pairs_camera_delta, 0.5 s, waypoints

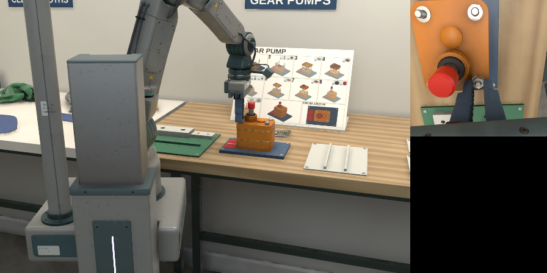R 104 -58 1440, 1 95 31, -27 30 -91, 12. Camera 492, -1 -95 -31

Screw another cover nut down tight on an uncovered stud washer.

position x=+2 y=-1 z=+0 rotation rx=+0.1 ry=+12.6 rz=+4.1 grip=-12
